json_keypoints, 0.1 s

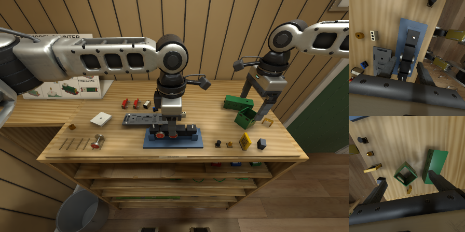R 468 -266 101, 0 -1 -100, 100 0 0, 110. L 389 6 88, 0 0 -100, -100 0 0, 55. Base. Head 0 45. Camera 121 0 392, 71 0 -71, 0 -100 0
{"right": {"points": [468.0, -265.4, 220.6, 402.9, -266.2, 100.7, 532.9, -265.9, 100.6]}, "left": {"points": [389.8, 6.4, 208.2, 351.8, 6.3, 88.4, 426.7, 6.2, 88.0]}, "base": [0.0, 0.0, 0.000], "head": [0.001, 0.785]}

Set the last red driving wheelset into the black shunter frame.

{"right": {"points": [468.0, -265.2, 220.6, 402.9, -266.0, 100.7, 532.9, -265.8, 100.5]}, "left": {"points": [387.4, 41.7, 215.6, 349.2, 41.7, 95.8, 424.1, 41.7, 95.4]}}
